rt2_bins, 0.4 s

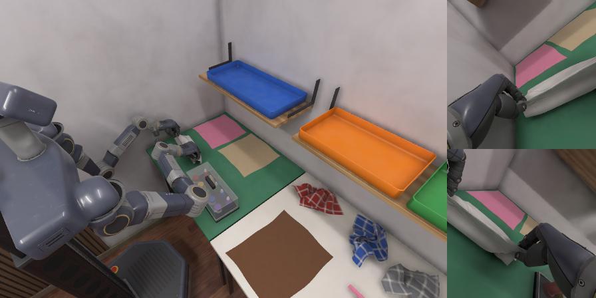R 561 36 61, 30 -1 -96, 95 -10 30, 0, tips 15 38 125, 20 52 126, 4 50 126, -13 47 122, -28 49 109. L 610 241 64, 28 -6 -96, -94 18 -29, 0, tips 12 -40 123, 17 -54 126, 4 -53 125, -12 -47 122, -27 -49 109. Base. Camera 71 -682 915, 51 51 -69, 66 -74 -6

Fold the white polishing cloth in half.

0 117 131 118 129 122 128 254 128 128 128 128 128 128 128 128 128 128 128 128 128 128 128 117 131 118 127 121 128 255 128 128 128 128 128 128 128 128 128 128 128 128 128 128 128 128 128 128
